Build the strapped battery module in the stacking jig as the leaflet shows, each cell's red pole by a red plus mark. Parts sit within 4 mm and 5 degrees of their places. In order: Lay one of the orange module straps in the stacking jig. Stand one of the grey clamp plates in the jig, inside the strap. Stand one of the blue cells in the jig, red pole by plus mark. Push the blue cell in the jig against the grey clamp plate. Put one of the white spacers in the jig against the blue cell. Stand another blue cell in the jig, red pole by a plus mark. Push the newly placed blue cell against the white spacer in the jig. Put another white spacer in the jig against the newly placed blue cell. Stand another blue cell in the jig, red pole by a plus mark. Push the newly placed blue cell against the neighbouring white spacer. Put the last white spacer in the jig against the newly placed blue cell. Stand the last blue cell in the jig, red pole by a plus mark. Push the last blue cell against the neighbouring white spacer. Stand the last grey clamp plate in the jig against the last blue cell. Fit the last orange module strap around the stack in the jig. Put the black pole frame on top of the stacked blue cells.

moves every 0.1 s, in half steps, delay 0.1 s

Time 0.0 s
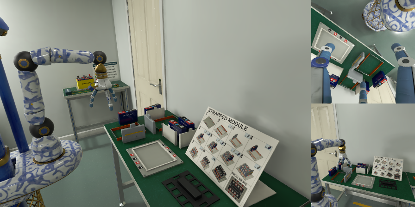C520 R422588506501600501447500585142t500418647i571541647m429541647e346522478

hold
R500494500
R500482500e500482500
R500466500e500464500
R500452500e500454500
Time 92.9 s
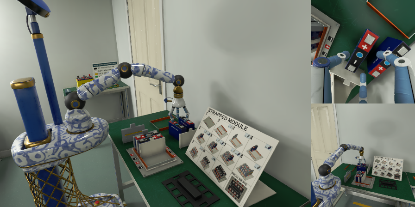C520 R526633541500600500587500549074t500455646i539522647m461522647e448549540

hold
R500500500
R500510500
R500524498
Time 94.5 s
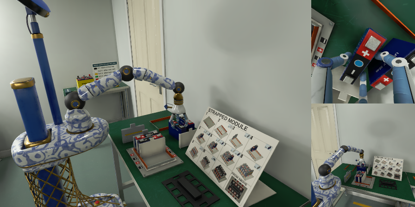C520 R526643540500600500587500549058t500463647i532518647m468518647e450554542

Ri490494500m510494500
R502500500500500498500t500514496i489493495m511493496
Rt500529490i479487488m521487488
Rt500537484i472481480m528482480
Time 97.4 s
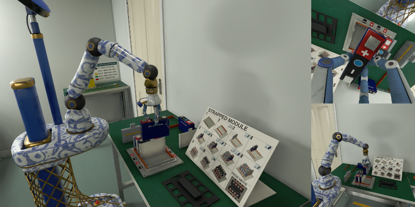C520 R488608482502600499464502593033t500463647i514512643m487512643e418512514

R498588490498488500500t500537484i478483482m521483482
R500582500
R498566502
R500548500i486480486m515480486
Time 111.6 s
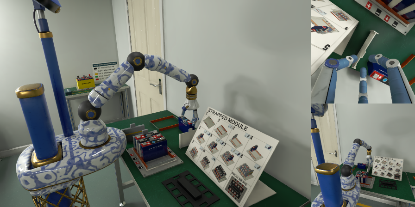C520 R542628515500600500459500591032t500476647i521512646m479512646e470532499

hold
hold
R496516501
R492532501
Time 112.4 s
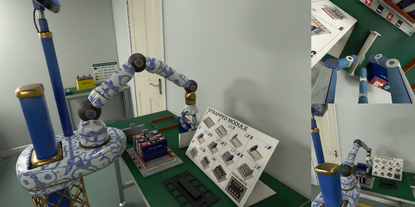C520 R541636515500600500459500591032t500476647i521512646m479512646e471534501

hold
R500500500t500505500i496498500m504498500
R500500500
Rt500505500i496497500m504498500
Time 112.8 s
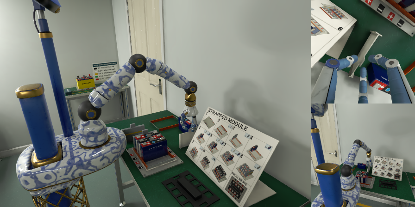C520 R541637515500600500459500591026t500479647i518511647m481511646e471534501

Rt500505500i496497500m504497500
Rt500505500i496497500m504497500
Rt500505500i496498500m504497500
Rt500505500i496498500m504498500
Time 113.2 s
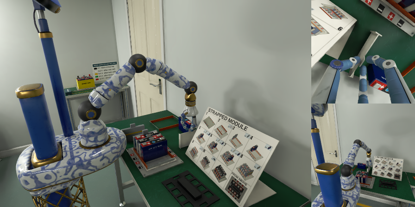C520 R541637515500600500459500591017t500485647i514508647m485508647e471534501

Rt500505500i496498500m504498500
Rt500505500i496497500m504498500
Rt500505500i495497500m504497500
Rt500500499i495497500m502498500
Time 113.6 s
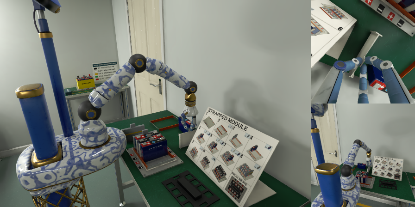C520 R541637515500600500459500591007t500490647i510506647m490506647e471534501

Rt500499499i494496499m500500499
Rt500503499i497498499m502498499
Rt500515493i486491489m515491490
Rt500525485i475484478m527484479
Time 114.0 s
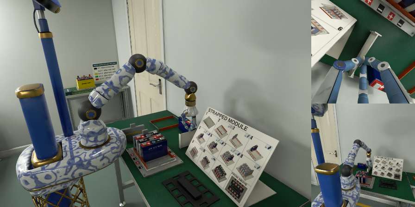C520 R541637515500600500459500591004t500489647i507505647m491505646e471534501

Rt500530479i469480468m532481470
hold
Rt500528480i470481470
hold
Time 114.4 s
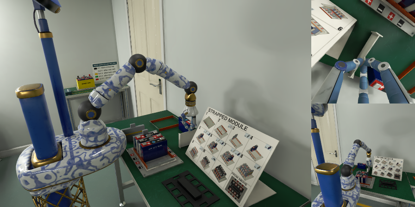C520 R541637515500600500459500591000t500492646i505505645m494505645e471534501

hold
hold
hold
R500498500
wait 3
R500482500
R498460500
R489430494
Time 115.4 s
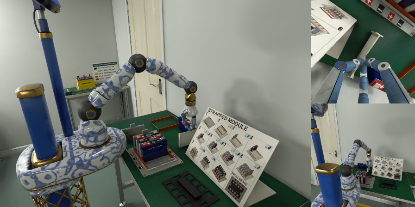C520 R541635515500600500459500591000t500492646i505505645m494505645e470533500

R478408487
R460400476
R442406467
R431412461
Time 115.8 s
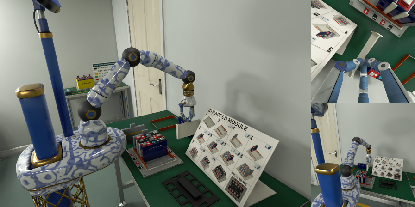C520 R535616512501600500459500591000t500492646i505505645m494505645e459520496

R426416457
R420428454
R413442449
R404464445498498502500
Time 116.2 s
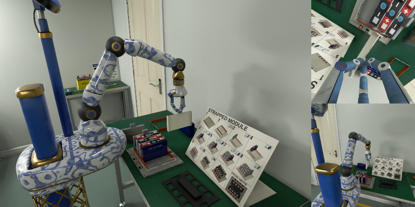C520 R521602504501600500458500591000t500492646i505505645m494505645e446511490

R401486441
R410506430
R422518419498498500500
R436534415496498501500
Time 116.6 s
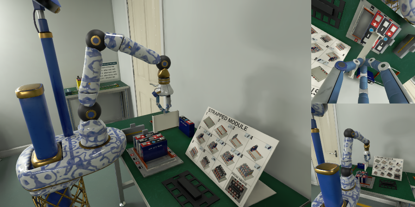C520 R502598492501600500458501591000t500492646i505505645m494505645e427503480

R447550422496496501500
R465568447
R482580475
R493586493
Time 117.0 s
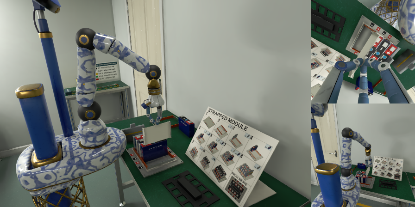C520 R491608476502600499456502590000t500492646i505505645m494505645e421502476

R498584498
R498566500
R500542500
R500520500
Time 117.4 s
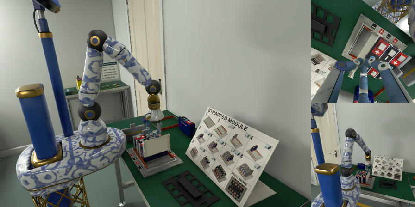C520 R490626476501600498456502590000t500492646i505505645m494505645e433505480

hold
hold
hold
R504500510495500509500
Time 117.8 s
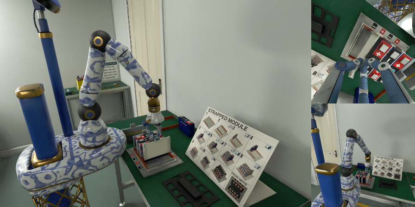C520 R490627475501600498456503590000t500492646i505505645m494505645e434505480

R507504519492500515500
R507512517494500513500
R501518508e525510518
R504514501
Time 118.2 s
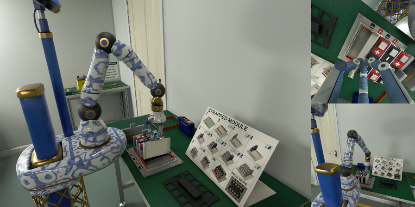C520 R491629478493600494456502590000t500492646i505505645m494505645e439507483

R509506505
R505506503504500497500
R496512499505500493500
R489516494505500491500
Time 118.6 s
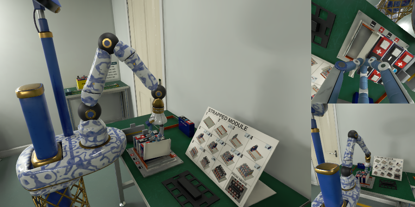C520 R492631479494600496456501590000t500492646i505505645m495505645e441508484

R487514494505500491500
R488510498503500491500
R488506500503500493500
R491502506
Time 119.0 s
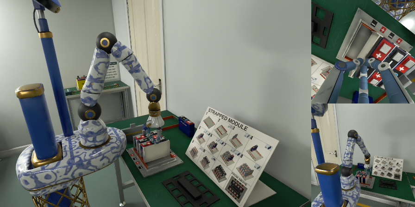C520 R489634478501600498456502590000t500492646i505505645m495505645e440507483

R493502509
R495504509
R497506505
hold
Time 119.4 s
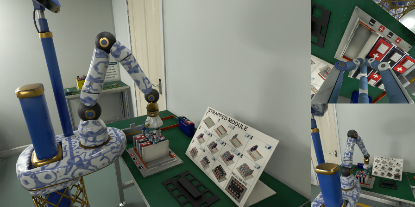C520 R488635479501600499456502590000t500492646i505505645m495505645e439507483

hold
hold
Rt500515492i483489487m517489488
R502500500t500501500i499500500m501500500
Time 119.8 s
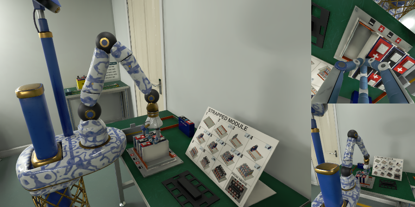C520 R488635480501600499456502590000t500492646i505505646m494505645e439507483

Rt500499500i501500500m499500500
Rt500499499i501500499m499500499
Rt500499499i501500499m499500499
Rt500498499i502501499m498501499
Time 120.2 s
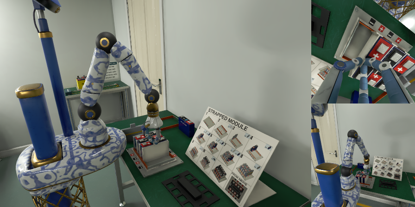C520 R488635479501600499456502590004t500489646i507506646m493506645e439507483

Rt500491500i508504501m492504501
Rt500485500i513506501m488506502
Rt500489501
Rm493502501
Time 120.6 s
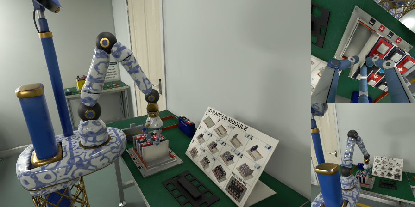C520 R488635480501600499456502590028t500476646i517511646m483511646e439507483

Ri504501500
Ri502500500m498500500
hold
hold
R500482500
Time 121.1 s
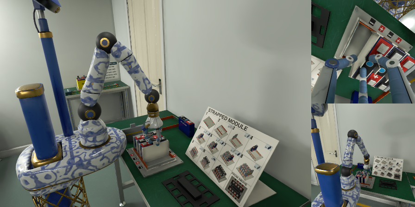C520 R488635480501600499456502590033t500475647i521512646m479512647e439507483

R500464502500502500500t500498500i502501500m498501500
R508452509500506500500t500492500i507504500m493504500
R522454521500512500500t500487500i512507500m488507500
R546470543500522500500t500484500i515508500m485509500
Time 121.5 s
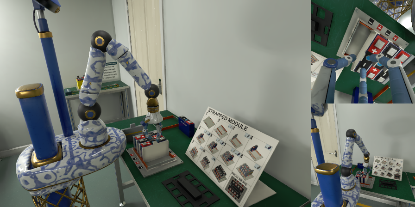C520 R490627482502600499460502592047t500468647i527516647m473515647e434505482

R563488565500532500500t500487500i512507500m488507500
R576498579500538500500
R581500584500542500500
R582500584500542500500
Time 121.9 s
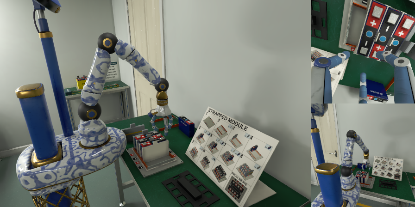C520 R503625495501600498481502598072t500455647i538522647m462522647e440508487

R582502584502542498500
R581502584502544498500e548546559
R579500587502546498500e546552561
R576502591502550498500e544558562
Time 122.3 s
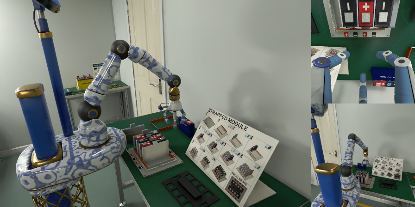C520 R522625515500600498517502599074t500455647i539522647m461522647e454519503

R572504594502556498500
R566506597502564498500
R561506600502570498500
R551508601502574498500
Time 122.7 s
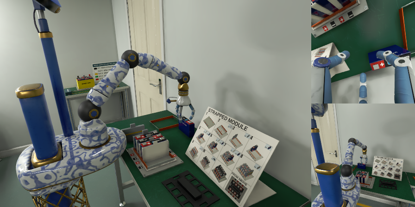C520 R536626535499600499558502582074t500455647i539522647m461522647e463534515

R540512599502576498500
R530512582502566498500
R523514565502554498500
R515520542502536498500
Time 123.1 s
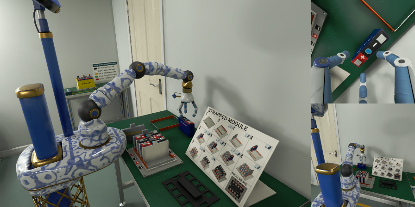C520 R541628551499600499587501550074t500455647i539522647m461522647e468546522

R510526523502520498500
R506518509502508498500
hold
R500500500
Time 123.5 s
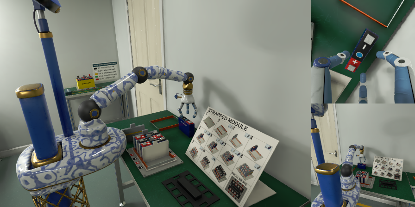C520 R543633556500600500593500538074t500455647i539522647m461522647e470554524

R500500500500500500500
hold
hold
R497510496
R497522496
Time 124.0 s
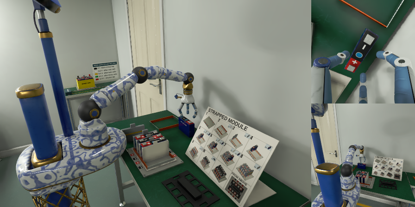C520 R543633556500600500593500537074t500455647i539522647m461522647e470554524

R497536496
R500544498
R500540498
R500528498
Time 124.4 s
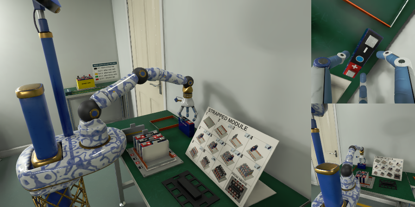C520 R543641556500600500593500538074t500455647i539522647m461522647e471557525

R500514500
R500504500
hold
Rt500503500i498498500m503499500
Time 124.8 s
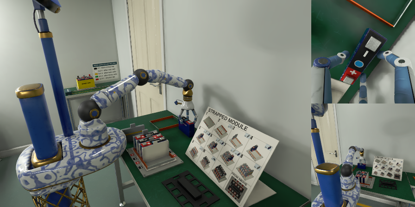C520 R543643555500600500593500537074t500455647i539522647m461522647e471557525

Rt500509500i493496500m507496500
Rt500512500i490494500m510494500
Rt500513500i490494500m511494500
Rt500501499i490494500m511494500
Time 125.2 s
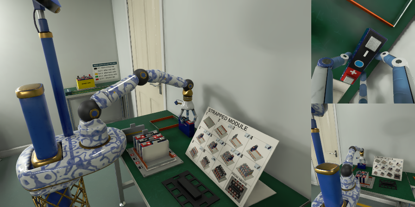C520 R543643555500600500593500537057t500463647i531518647m469518647e471557525

Rt500499499i490494500m507496500
Rt500515495i488492495m511492495
Rt500529489i478486487m522486487
Rt500537483i472481479m529480479
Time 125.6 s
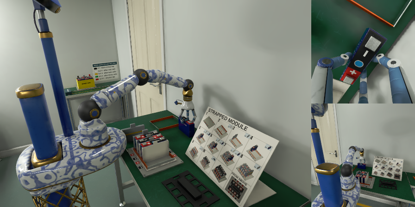C520 R543644555500600500593500537041t500464647i520515645m480515645e471558525

Rt500536484i477480483m524480483
Ri485479487m516478487
Rt500533486i482482486m518481485
hold
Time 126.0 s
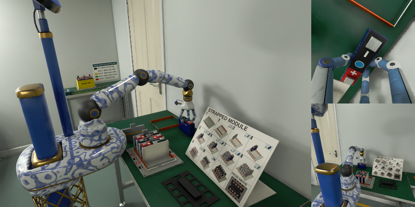C520 R543644555500600500593500537033t500466646i512515641m488515642e471558525

hold
Rt500532486i486480488m516480486
hold
R498494500
hold
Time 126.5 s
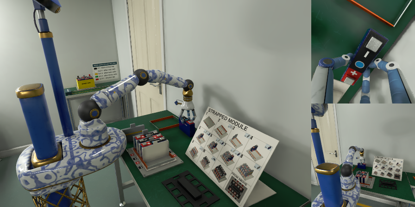C520 R543644555500600500593500537031t500466646i509516641m491516641e471558525

Ri488480488m514479487
Ri486481488m515481487
hold
R498486498
R498470498
R497440496500498500500
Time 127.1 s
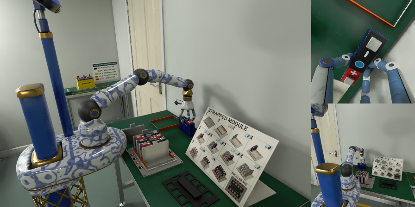C520 R543643555500600500593500538031t500466646i509516641m491516641e471557526

R494408491500496500500
R486386476500488500500
R475384457500478500500e464418479
R464394443500470502500
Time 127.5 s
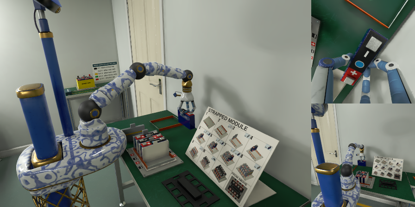C520 R540622551501600500589500546030t500466646i508516641m492516641e465543522

R459404436500464502500
R456410430498462502500
R456412426498460500500
R453422423498458500500
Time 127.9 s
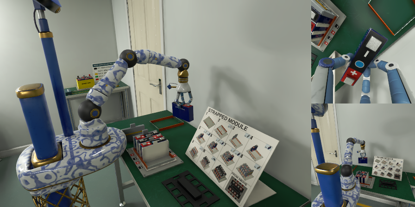C520 R532605537501600500574499567030t500466646i508516641m492516640e455525513

R450434415496454501500
R445454408496450503500
R442474404496446503500
R440488402496444503500
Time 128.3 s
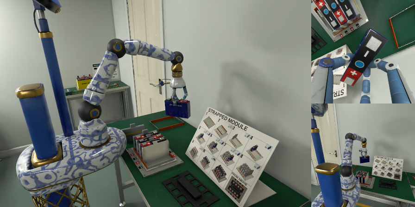C520 R521596518501600499546500589030t500466646i508516641m492516640e443512500

R439492400496444503500
R439494400496446503500
R442494402496446503500
R442498402496444503500
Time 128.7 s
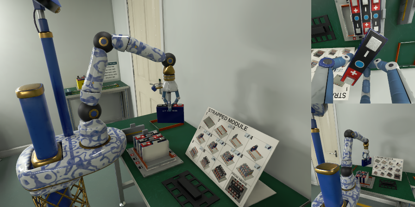C520 R510596500502600498513502599030t500466646i508516641m492516640e435506490

R442504402496446503500
R443524408496450503500
R448546417496454503500
R459570432496460501500
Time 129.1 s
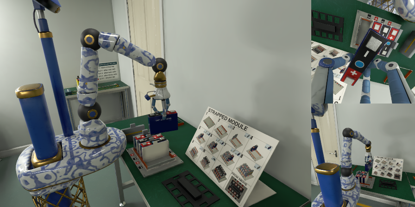C520 R498600480502600497475503597030t500466646i508516641m493516640e424502479

R469586448498470500500
R478598467498482500500
R490604485498492500500
R497590496e573524535
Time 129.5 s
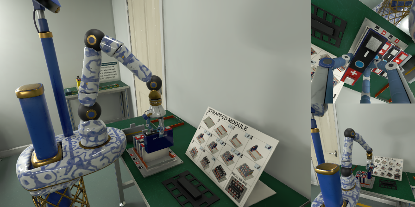C520 R492620471502600497457504590030t500466646i508516641m493516640e428503479

R500562500e553522528
R498532500e531514513
R498508500e511506502
R500494500500500500500
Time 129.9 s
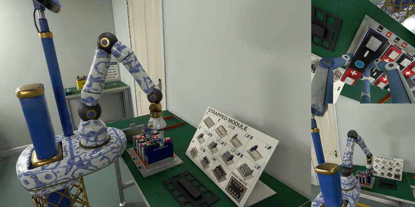C520 R492633470502600496457504590030t500466646i508516641m493516640e440507484

R500492500
hold
R500498502500500502500
R500506510503500504500
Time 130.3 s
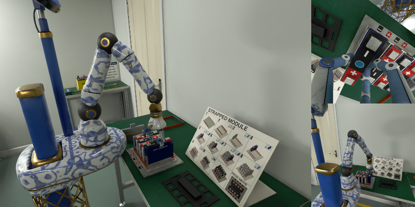C520 R492633470502600497457504590030t500466646i508516641m493516640e441507484

R500514512505500503500
R499516506
R500516500
R500516498498500500500
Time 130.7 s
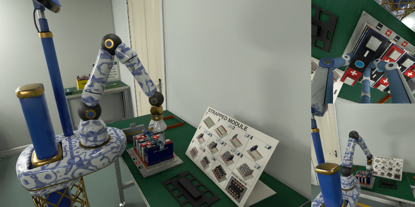C520 R492637472500600499457501590030t500466646i508516641m493516640e444509485

R500514498
R500512498
R498508500
Rm512480488
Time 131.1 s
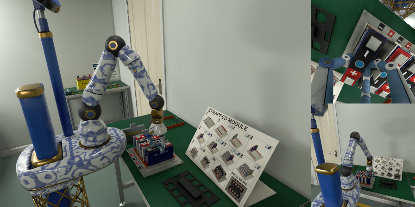C520 R492642472499600498457501590030t500466646i508516640m493516640e449511485

hold
hold
R500494500
hold
hold
Rm513481488
R500494500
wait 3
R500500500t500524492i490487492m510487492
Rt500507498i497496498m503496498
Rt500499500i501500500m499500500
Rt500499500i501501500m499501500
